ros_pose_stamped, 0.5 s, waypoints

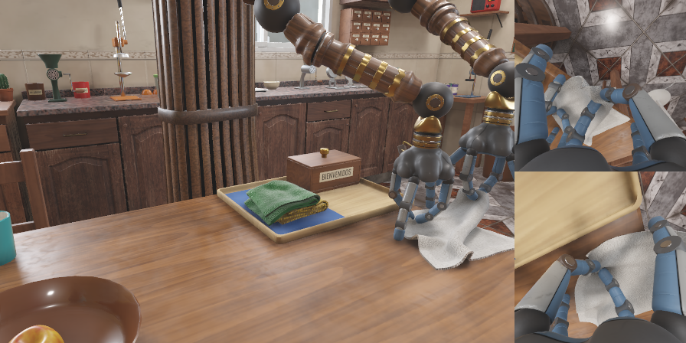R 687 65 16, 1 0 -100, 99 15 1, 1, tips 0 -13 175, 116 0 177, 0 8 173, -115 0 177. L 762 213 60, -4 -12 -99, 30 95 -13, 4, tips 0 13 176, 116 0 177, -1 -11 174, -116 0 177. Base. Camera 1039 -749 389, -72 62 -30, 65 76 0
right_pose: {position: {x: 0.6869, y: 0.0650, z: 0.0160}, orientation: {x: 0.650, y: 0.760, z: 0.001, w: 0.004}}
right_gripper: {position: 0.0014}
right_thumb: {thumb_x: 0.0000, thumb_y: -0.0127, thumb_z: 0.1745}
right_index: {index_x: 0.1159, index_y: 0.0004, index_z: 0.1773}
right_middle: {middle_x: 0.0001, middle_y: 0.0083, middle_z: 0.1729}
right_ring: {ring_x: -0.1155, ring_y: 0.0000, ring_z: 0.1769}
left_pose: {position: {x: 0.7622, y: 0.2134, z: 0.0602}, orientation: {x: -0.152, y: -0.986, z: 0.062, w: 0.009}}
left_gripper: {position: 0.0039}
left_thumb: {thumb_x: 0.0000, thumb_y: 0.0128, thumb_z: 0.1757}
left_index: {index_x: 0.1159, index_y: 0.0002, index_z: 0.1767}
left_middle: {middle_x: -0.0005, middle_y: -0.0107, middle_z: 0.1743}
left_ring: {ring_x: -0.1160, ring_y: 0.0002, ring_z: 0.1767}
base: {forward: 0.0000, left: 0.0000, turn_left: 0.000}

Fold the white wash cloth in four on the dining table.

right_pose: {position: {x: 0.6849, y: 0.0609, z: 0.0315}, orientation: {x: 0.651, y: 0.759, z: 0.002, w: 0.005}}
right_gripper: {position: 0.0000}
right_thumb: {thumb_x: 0.0000, thumb_y: -0.0077, thumb_z: 0.1727}
right_index: {index_x: 0.1166, index_y: 0.0004, index_z: 0.1767}
right_middle: {middle_x: 0.0001, middle_y: 0.0017, middle_z: 0.1696}
right_ring: {ring_x: -0.1156, ring_y: 0.0000, ring_z: 0.1768}
left_pose: {position: {x: 0.7609, y: 0.2120, z: 0.0719}, orientation: {x: -0.152, y: -0.986, z: 0.062, w: 0.009}}
left_gripper: {position: 0.0000}
left_thumb: {thumb_x: 0.0000, thumb_y: 0.0078, thumb_z: 0.1722}
left_index: {index_x: 0.1164, index_y: 0.0002, index_z: 0.1762}
left_middle: {middle_x: 0.0004, middle_y: -0.0022, middle_z: 0.1691}
left_ring: {ring_x: -0.1165, ring_y: 0.0002, ring_z: 0.1763}
base: {forward: -0.0001, left: 0.0002, turn_left: 0.000}
